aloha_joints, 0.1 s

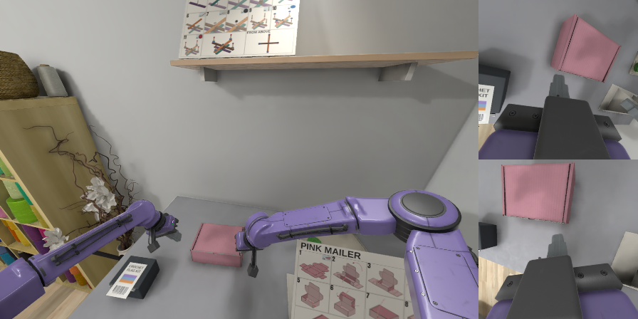R joints 120 47 51 119 -88 -60 100, 519 -156 980, 42 12 -90, -11 -98 -18, 0. L joints 92 28 80 69 -54 -70 43, 648 83 974, 18 -39 -90, -25 -91 34, 0. Torso joints 790. Base. Camera 140 -26 1539, 87 -26 -43, -29 -96 0
[1.601, 0.488, 1.393, 1.205, -0.940, -1.214, 0.746, 0.00, 2.089, 0.828, 0.890, 2.084, -1.536, -1.043, 1.751, 0.00, 0.790, 0.000, 0.000, 0.000]

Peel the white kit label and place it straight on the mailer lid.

[1.599, 0.481, 1.393, 1.195, -0.939, -1.215, 0.743, 0.00, 2.084, 0.829, 0.889, 2.078, -1.539, -1.038, 1.745, 0.00, 0.790, -0.018, -0.001, 0.090]
